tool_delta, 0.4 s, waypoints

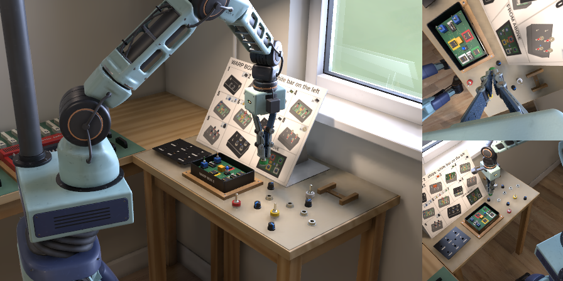R 144 724 1563, 1 100 0, 89 -1 45, 4. Base. Camera 1650, 0 41 91, 100 0 0

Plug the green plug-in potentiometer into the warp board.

R561463531501500505496 B500500500
